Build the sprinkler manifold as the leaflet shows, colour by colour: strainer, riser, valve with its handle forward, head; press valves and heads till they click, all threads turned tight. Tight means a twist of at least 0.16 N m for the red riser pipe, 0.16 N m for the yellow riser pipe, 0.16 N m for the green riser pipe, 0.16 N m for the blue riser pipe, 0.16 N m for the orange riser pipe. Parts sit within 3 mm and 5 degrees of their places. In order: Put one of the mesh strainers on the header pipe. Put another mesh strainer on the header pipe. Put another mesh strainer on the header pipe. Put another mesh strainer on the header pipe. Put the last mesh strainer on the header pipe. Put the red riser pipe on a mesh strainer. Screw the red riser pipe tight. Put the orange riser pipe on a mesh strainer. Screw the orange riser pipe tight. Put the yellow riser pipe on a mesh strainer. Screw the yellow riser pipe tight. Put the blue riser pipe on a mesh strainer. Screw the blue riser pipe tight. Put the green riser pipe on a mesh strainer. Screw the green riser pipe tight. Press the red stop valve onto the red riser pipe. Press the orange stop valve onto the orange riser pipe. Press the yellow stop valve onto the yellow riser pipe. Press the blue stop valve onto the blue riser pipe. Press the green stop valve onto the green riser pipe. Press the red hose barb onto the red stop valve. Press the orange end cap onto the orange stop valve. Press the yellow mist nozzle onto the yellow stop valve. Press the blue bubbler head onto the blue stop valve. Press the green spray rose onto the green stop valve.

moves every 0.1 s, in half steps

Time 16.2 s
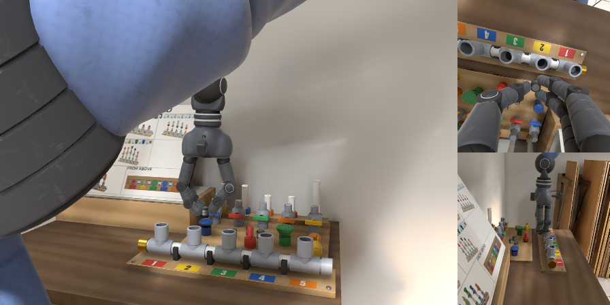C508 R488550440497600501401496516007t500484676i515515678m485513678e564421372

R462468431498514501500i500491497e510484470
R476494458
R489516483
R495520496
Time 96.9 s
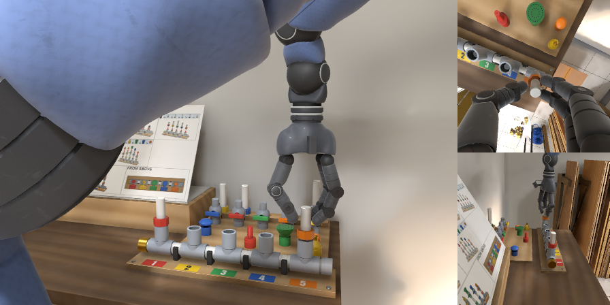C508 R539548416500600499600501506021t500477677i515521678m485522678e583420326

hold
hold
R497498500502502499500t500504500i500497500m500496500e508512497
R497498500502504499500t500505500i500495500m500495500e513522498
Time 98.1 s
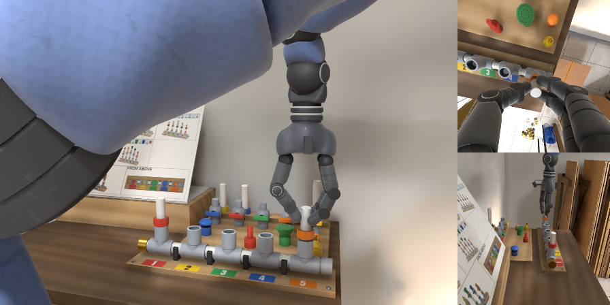C508 R539548416499600500598500480006t500485676i515513678m485514678e586425326

R498496501500590500500t500514494i500489496m500487496e507512500
R498496501500592500500t500516493i500489495m500487495
R498496501500592500500t500518492i500487495m500485494
R498496501500592500500t500519491i500487494e508514497
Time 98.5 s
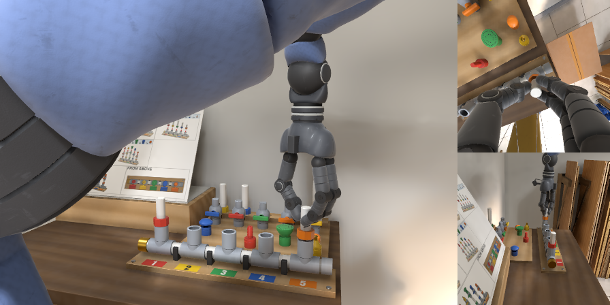C508 R539548417499600500562500421005t500485676i515513678m485514678e588428326

R498496501500592500500
R499496498500594500500e506512495
R499496498500594500500
R499496498500592500500e508514497
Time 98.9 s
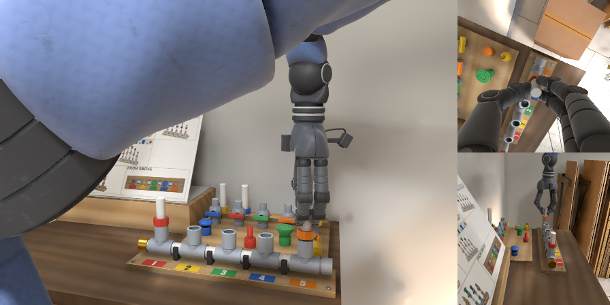C508 R540549417499600500495500400005t500485676i515513678m485514678e589430325

R499496498500592500500e504504495
R498496497500590500500e499496496
R498496497500590500500
R496496498500590500500e505508496
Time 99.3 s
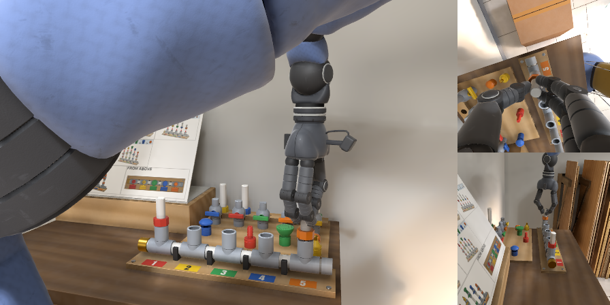C508 R540549417500600500432500427005t500485676i515513677m485514678e589430325

R496496498500592500500
R496496498500592500500e506512495
R496496498500592500500
R496496498500592500500e508512497
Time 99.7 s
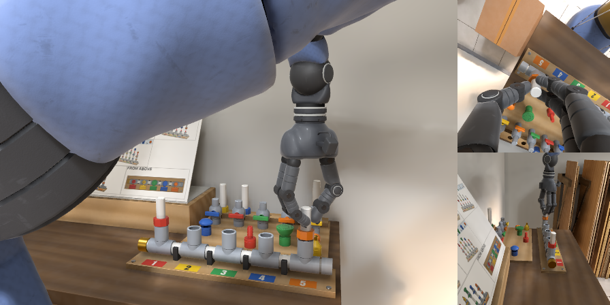C508 R541549416500600500401500489005t500485676i515513677m485514678e590432325

R496496498500592500500
R494496499500592500500e506510498
R494496499500594500500
R494496499502594499500e506510498
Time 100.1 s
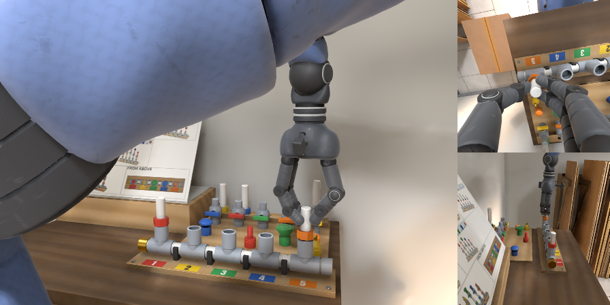C508 R540549416501600500418501557005t500485676i515513677m485514678e590433325

R494496499502592499500
R493496500500592500500e506512501
R494496502501592502500
R494496502501592502500e505510496
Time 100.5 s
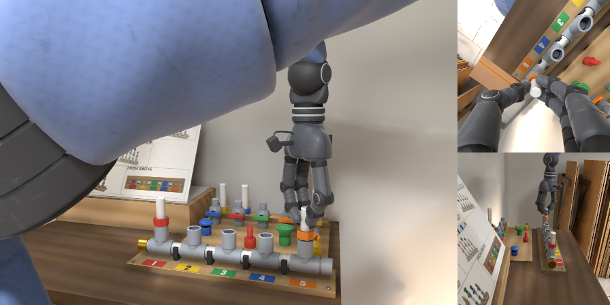C508 R540549415501600500475500597005t500485676i515512677m485513678e591435325

R494496502500594500500
R494496502500594500500e506510501
R494496502500578500500
R497496502502540499500
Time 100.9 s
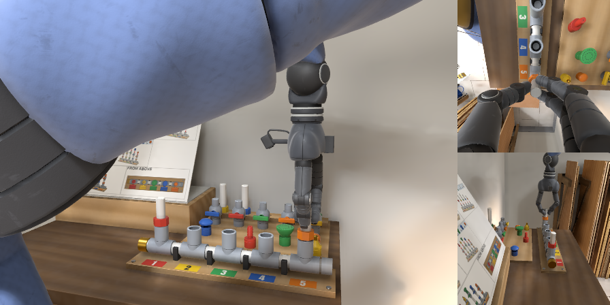C508 R539549415501600499536501593005t500485676i515512677m485513678e592436326

hold
hold
Rt500516493i500489496m500488495
Rt500507497i500495498m500495498
R498496501500494500500t500499500i500501500m500501500
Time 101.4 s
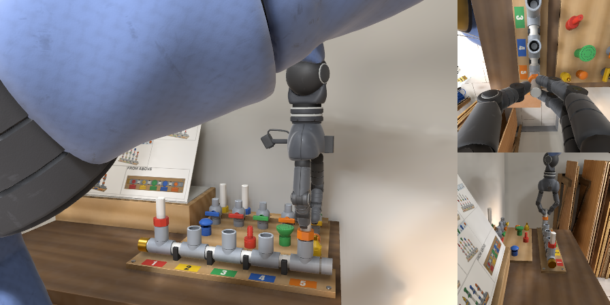C508 R539549415501600499537500593006t500484676i515513678m485514678e592436326

R498496501500484500500t500498500i500502500m500502500
R498496501500454500500t500498500i500503500m500503500e500498493
R500496500500424500500t500497500i500504500m500504500
R499496498500410500500t500495500i500506500m500507500e501498492
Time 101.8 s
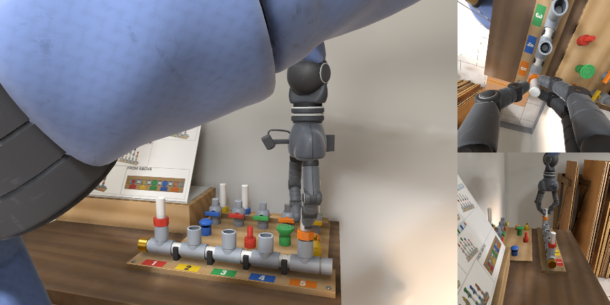C508 R540548416501600500495500600014t500480677i515517678m485517678e591436325

R499498498500408500500t500495499m500505500
R500498500500410500500t500497500i500504500e499496496
R500498500500410500500
R498496501500410497500
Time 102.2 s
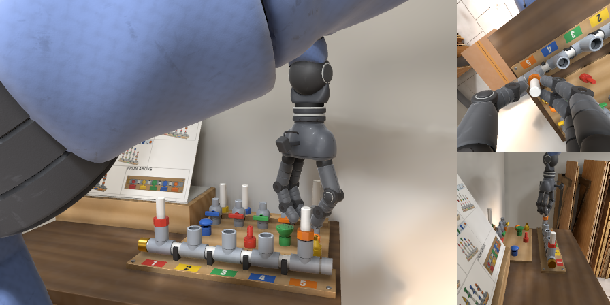C508 R540549416500600500432500573022t500476677i515521678m485522678e591434325

R498496501500410497500t500501500e498496497
R498496501500408500500
R497496502500408500500e499496496
R497498502500408500500
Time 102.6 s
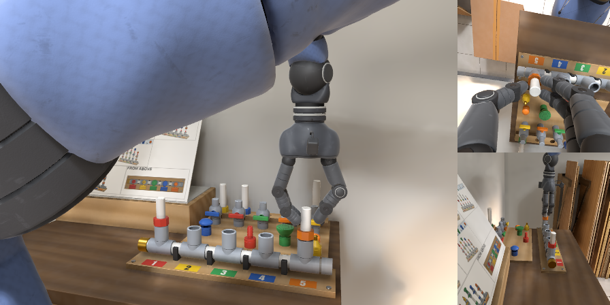C508 R540548416500600501401500511022t500477677i515521678m485522678e590433324

R497498502499406498500e497494502
R497498500499406498500
R496496501500406500500e498494497
R496496501500406500500
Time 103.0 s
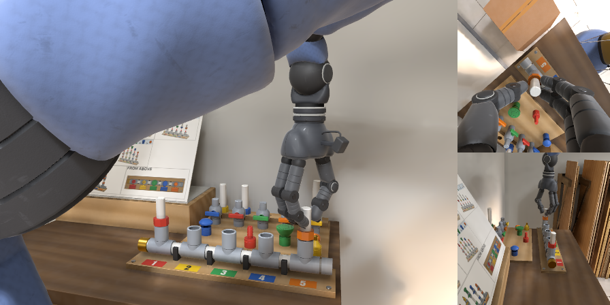C508 R540548417500600500418500442022t500477677i515521678m485522678e589431325

R496496501502406499500e498494497
R496498501502406499500
R496498501500404500500e497496500
R494498499500404500500
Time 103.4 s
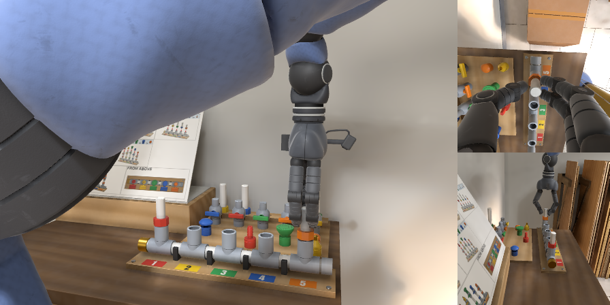C508 R540549417499600500478500402022t500477677i515521678m485522678e588429325

R494496499500406500500e497494500
R496498498499406498500
R494498499500406497500e496492501
R494498499502406499500
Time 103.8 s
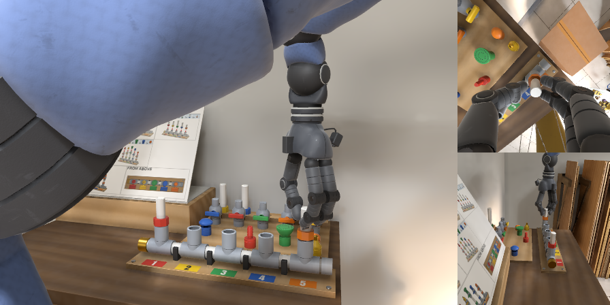C508 R539549417500600500549500413022t500477677i515521678m485522678e587426326

R496496498500406500500e496492495
R498496497500404500500
R496496498500404500500e496492498
R496498498500406500500
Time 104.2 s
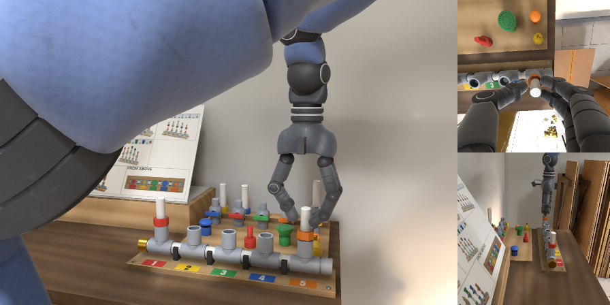C508 R539549417499600500595500468022t500477677i515521678m485522678e585424326

R496496498499412498500
R498498497499446498500
hold
hold
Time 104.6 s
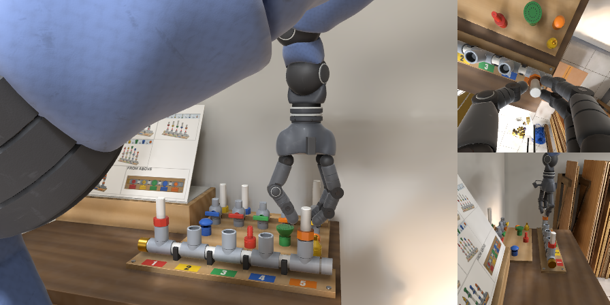C508 R539549416500600499600500501022t500477677i515521678m485522678e585423326

hold
Rt500505500i500496500m500495500
R497496500500502500500e511516494
Rt500505500i500496500m500495500e516526495
R497498500500502500500t500505500i500496500m500494500e516526498
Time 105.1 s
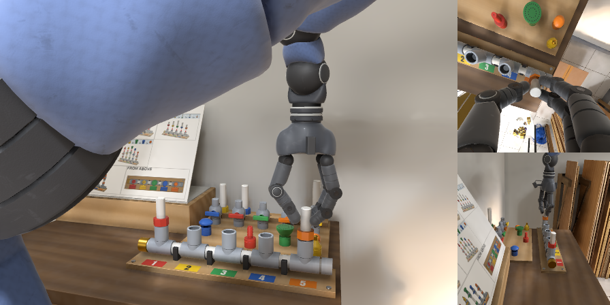C508 R539548416500600499600500500013t500482677i515518678m485517678e586425326

R497498500500504500500t500505500i500496500m500494500e510518497
Rt500500499i500496501m500499500
R497496500502502499500t500499499i500499500
R497498500500510500500t500509497i500496498m500493497
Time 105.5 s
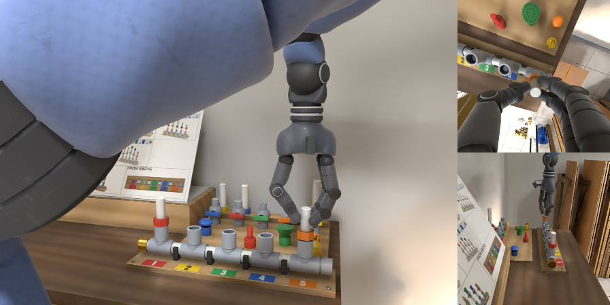C508 R539548416500600500600500498010t500482677i515515679m485516679e587427326

R497498500500542500500t500516494i500491496m500487495
R497498502500576500500t500518493i500489495m500485494e507512500
R500498503500592500500t500514494i500491496m500488495
R500496503500596500500t500516493i500489495m500486494e509514498
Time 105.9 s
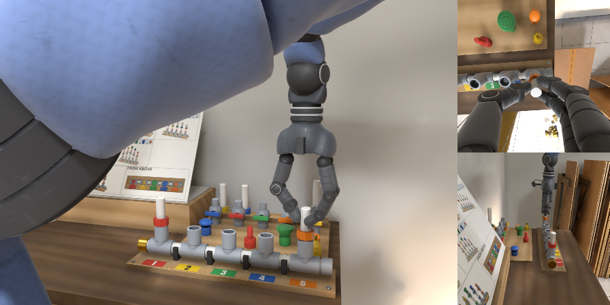C508 R539549417499600499587500450006t500485676i515514677m485514678e588429326

R498496501500596500500t500518492i500488495m500485494
R500498500500594500500i500487495m500484494e508512494
R500496500502594499500e502502493
R499496498502594499500e499498496
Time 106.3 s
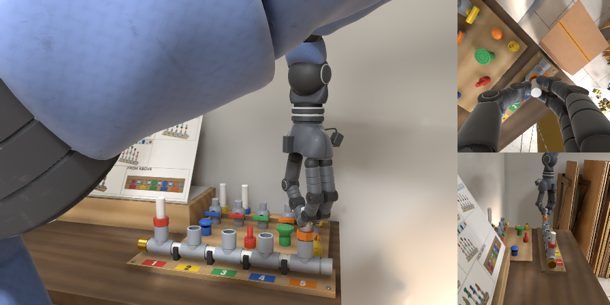C508 R539549417500600500531500405005t500485676i515514677m485514678e589430326

R499496498500592500500
R499496498500592500500e506510495
R499496498500594500500
R498496497500594500500e508512494
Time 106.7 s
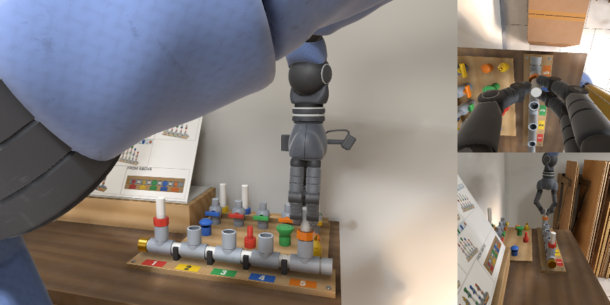C508 R540549417500600500461500408005t500485676i515514677m485513678e589431325

R498496497501594502500
R498496497500594500500e508510494
R498498497500596500500
R496498498500596500500e506512498
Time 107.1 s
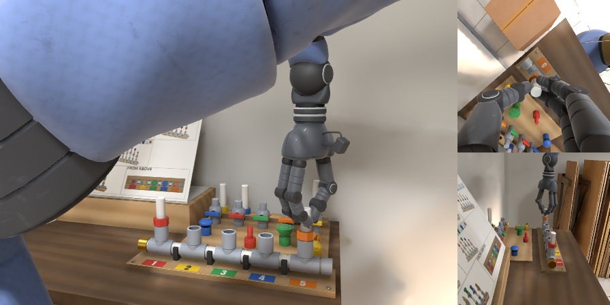C508 R541549417500600501409500458005t500485676i515513677m485513678e590433325

R496496498500594500500
R495496496500592500500e506512498
R496496498500590500500
R494496499500590500500e506510498
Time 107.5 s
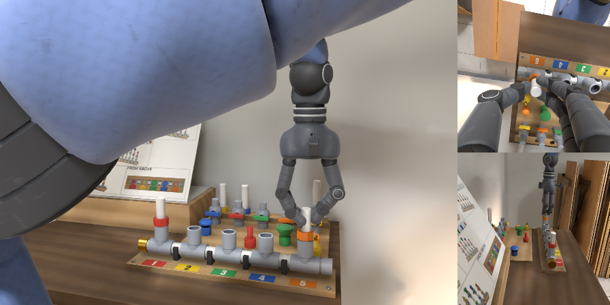C508 R541549416501600500404501527005t500485676i515513677m485513678e591435325

R494496499500590500500
R494498499500590500500e506510498
R494498499501592502500
R493496500503592500500e505510496
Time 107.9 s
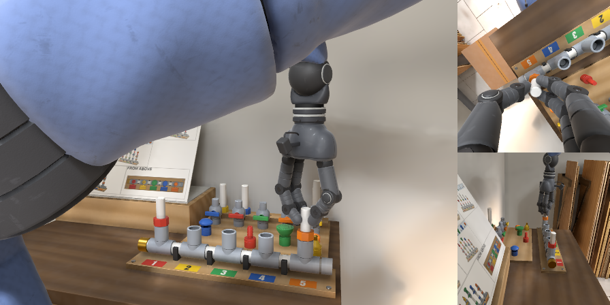C508 R540549415501600500444500583005t500485676i515513677m485513678e592436325

R493496500500590500500
R494498502500590500500e504510502
R494496502500592500500
R494496502500588500500e506512501
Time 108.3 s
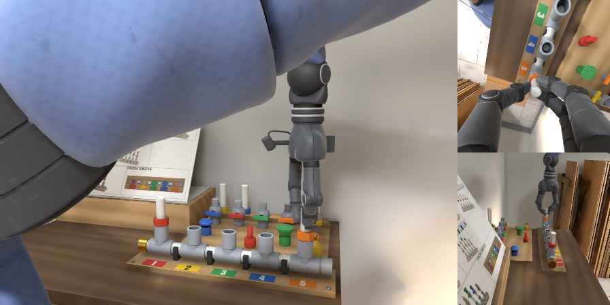C508 R540549415501600499511501599005t500485676i515513677m485513678e592438326

R494496502501560502500
hold
R497496502502504499500
hold
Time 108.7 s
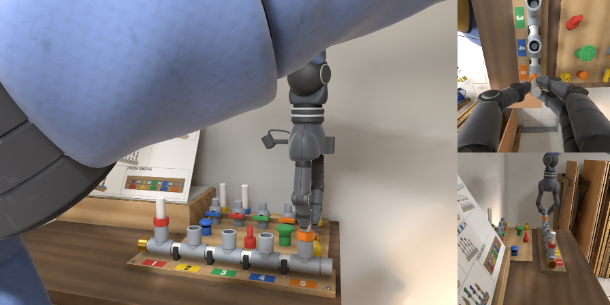C508 R539549415501600499537500593005t500485676i515513677m485513678e593438326

hold
R497496502500498500500t500516493i500490495m500487494e498492494
R497496502500496500500t500507497i500496498m500495498e494484495
R497496502500492500500t500499500i500501500m500501500e494484495
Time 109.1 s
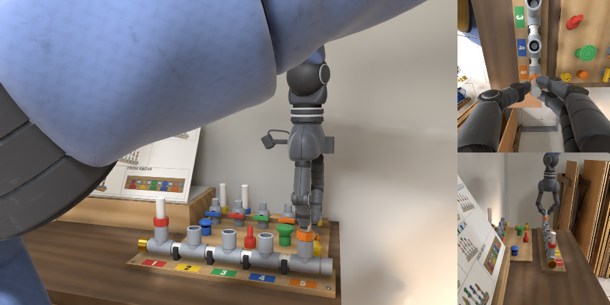C508 R539549415501600499537500593006t500485676i515514677m485513678e591436326

R497496502500484500500t500498500i500502500m500502500e495484494
R498496501500454500500t500497500i500503500m500503500
R498498501500422500500t500497500i500504500m500504500e500494493
R499498498500408500500t500495499i500506500m500508499
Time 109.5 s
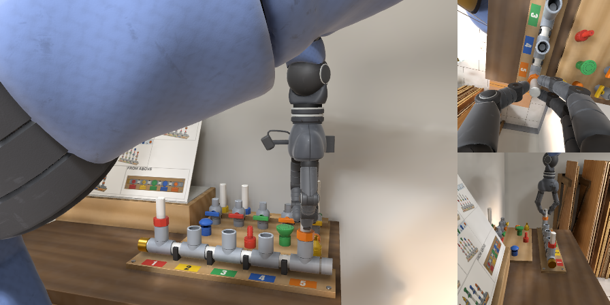C508 R540549416500600499503501600013t500481677i515517677m485516678e590433326

R499496498502406499500t500495500e500494490
R500498500500406500500t500497500m500504500
R500498500499406498500e499496498
R498498501500408500500
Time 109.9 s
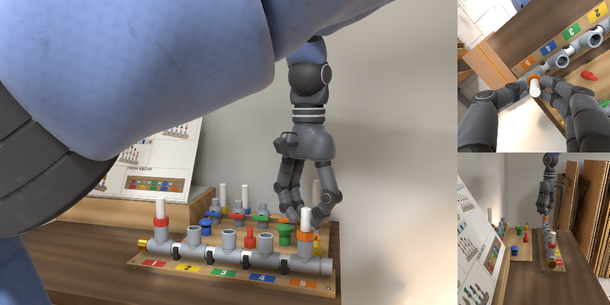C508 R540549416501600500436501577023t500476677i515521678m485522678e589431325

R498496501500408500500m500499500e498496494
R498496501500408500500
R498496501502408499500t500501500e496494498
R498498501502410499500e505508496
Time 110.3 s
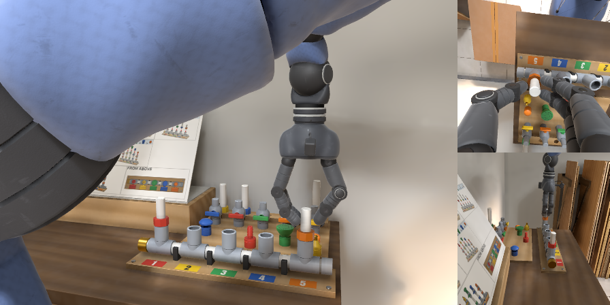C508 R540549416500600501401500516022t500477677i515521678m485522678e588429324

R497496502499410498500
R497498502499410498500
R496498501500408500500
R494498499500408500500e499496496
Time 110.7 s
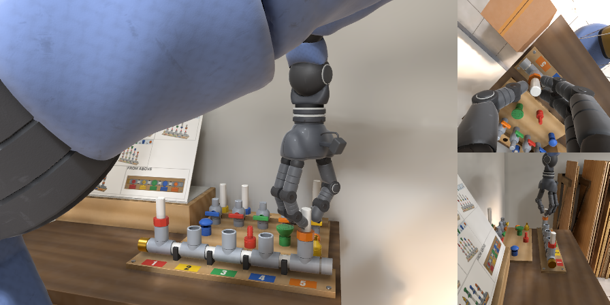C508 R540549417500600500414500449021t500477676i515521678m485522678e589430325

R496496501500408500500
R496496501502406499500e496492498
R496498501502406499500
R494496499499408498500
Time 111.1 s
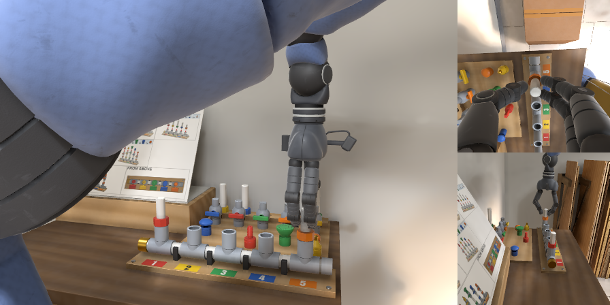C508 R540549417500600501469501405021t500477676i515521678m485522678e588428325

R494496499499408498500e496494501
R496498501500408500500
R494496499500408500500e496492498
R496498498500408500500
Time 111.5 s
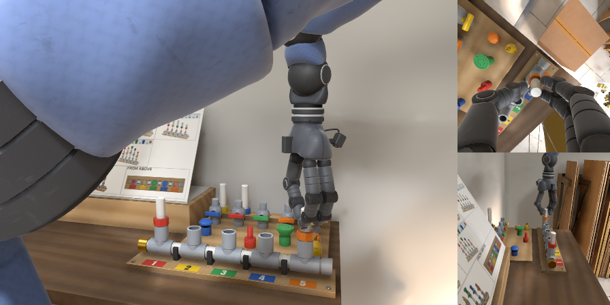C508 R539549417499600500539500408021t500477676i515521678m485522678e586425326

R496498498500406500500e496492498
R496498498500406500500
R496496498502408499500e496492498
R495496496502408499500
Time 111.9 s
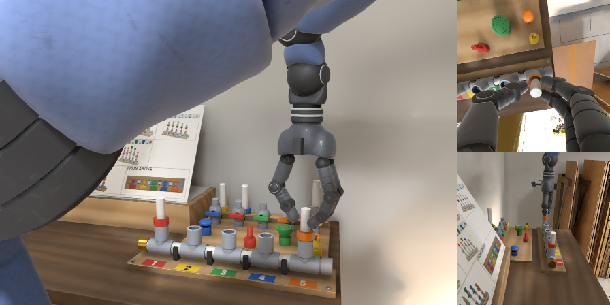C508 R539549417500600500590500457021t500477676i515521678m485522678e584423326

R496496495500422500500
R499498498500458500500
hold
hold
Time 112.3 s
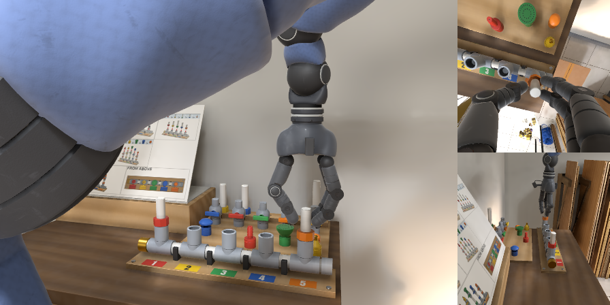C508 R539549416500600500600500492021t500477676i515521678m485522678e584422326

hold
R496498498499502498500t500505500i500496500m500495500
Re508516501
R497496500500504500500t500505500m500495500e516526498
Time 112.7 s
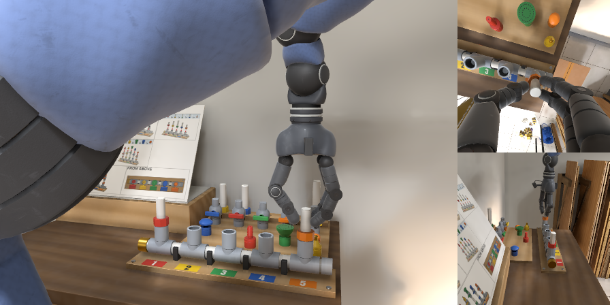C508 R539549416500600499600500491015t500481677i515519678m485518678e585423326

Rt500505500i500496500m500495500e515526496
R497496500500502500500t500505500i500496501m500495500
R497498500500502500500t500500499m500499500
R497498500500504500500t500502499i500501500m500499499
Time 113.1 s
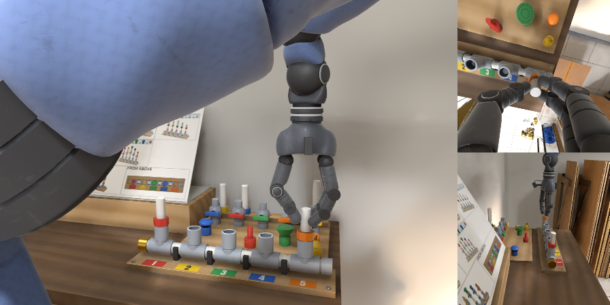C508 R539549416500600500599500489010t500483677i515516679m485515679e586426326

R497498500500510500500t500517493i500489495m500486495
R498498501500540500500t500532483i500477489m500474488
R498498501500576500500t500541473i500468483m500466482
R500496503500592500500e509514498
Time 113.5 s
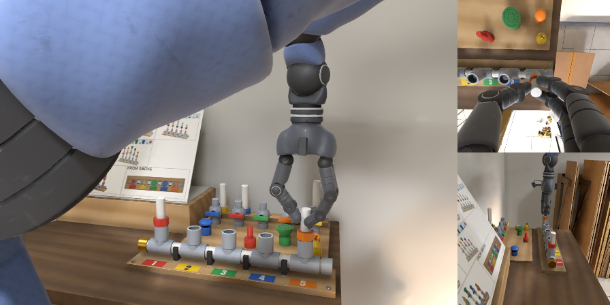C508 R539549417499600499591500459004t500486676i515513677m485512677e587428326

R500496503500594500500
R500496500502594499500e508512494
R500496500502594499500
R500496500500592500500e506512498
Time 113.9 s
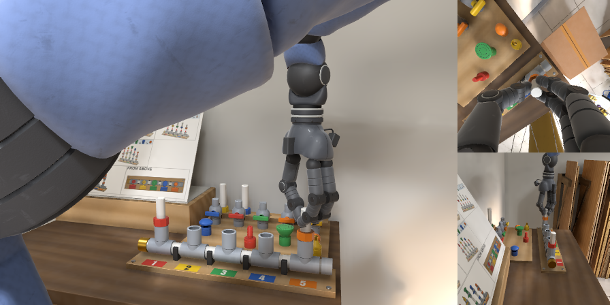C508 R539549417500600500541500409003t500486675i515513677m485512677e588430326

R500496500500590500500
R499496498500590500500e504504492
R500496497501590502500e500496490
R499496496502592499500
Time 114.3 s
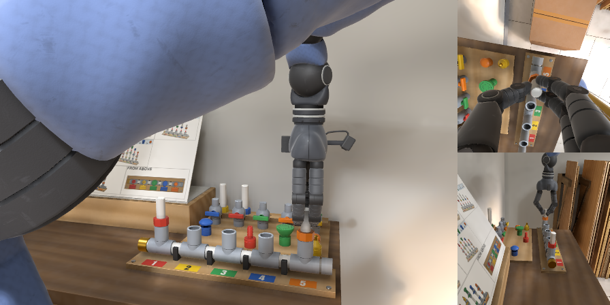C508 R540549417499600500473500404003t500486675i515513677m485512677e588430326

R498496497502594499500e506510495
R498496497500592500500
R498496497500592500500e508514494
R496496495500594500500
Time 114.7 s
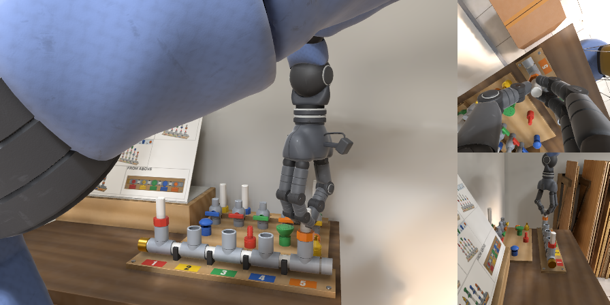C508 R541549417500600500416500445003t500486675i515513677m485512677e589432325

R495496496502594499500e506512495
R495496496502592499500
R495496496500592500500e506510498
R493496498500594500500
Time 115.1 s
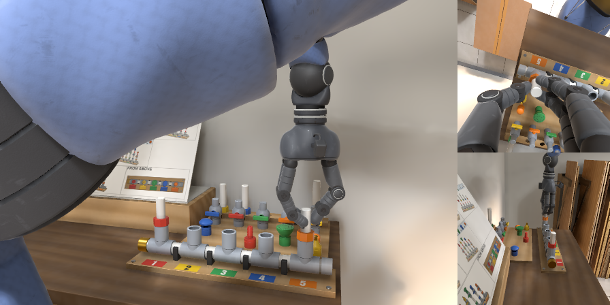C508 R541549416500600500401500514003t500486675i515513677m485512677e590434325

R493496498500594500500e506510498
R493496498500592500500
R493496500500592500500e506508498
R493494500502592499500
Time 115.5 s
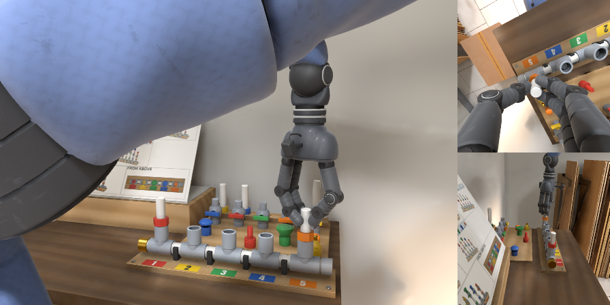C508 R540550415500600500434500575003t500486675i515511676m485512677e591435325

R494494502502576499500
R495494504500554500500
R495494504500532500500i500476486m500466482e502502499
hold
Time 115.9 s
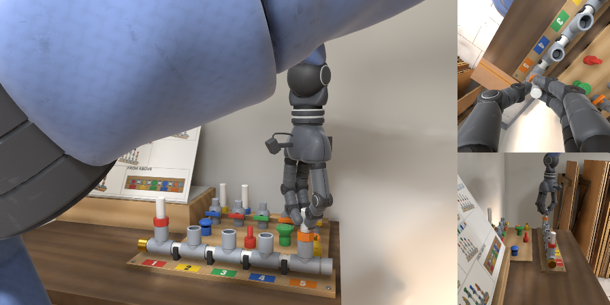C508 R540550415501600500471501596001t500487675i515507675m485514678e592436325

R498494504t500539475i500478487
Ri500477486m500466482
R498494504500504500500
R498494504501526502500
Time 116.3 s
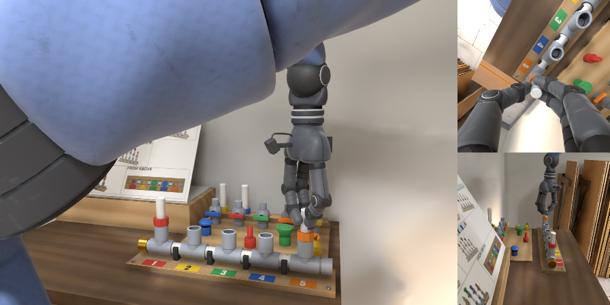C508 R540550415501600500475500597001t500487675i515506675m485514678e591436325

R496494505501548502500e502504496
R496494505500552500500e492480499
R498494504500544500500i500480488e489474498
R498492504500528500500
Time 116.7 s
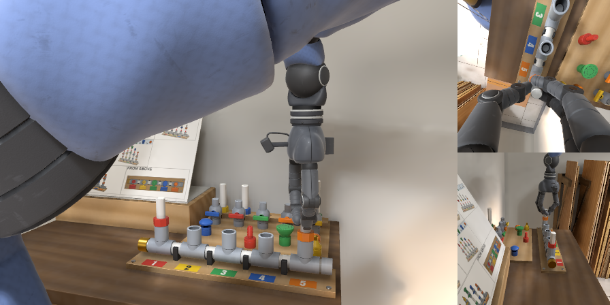C508 R539550415501600499508500600000t500487675i515503675m485515678e590433326

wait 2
Rt500532481i500486491m500471486
Rt500513494i500494497m500488496
Rt500499500i500501500m500501500
Rt500498500i500502500m500501500
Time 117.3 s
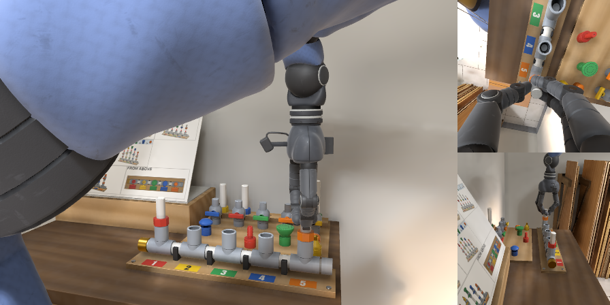C508 R539550415501600499510500599002t500485676i515503675m485517678e590432326

Rt500498500i500504500m500503500
Rt500497500i500505500m500503500
Rt500488500i500521502m500510499
Rt500482500i500530503m500514499
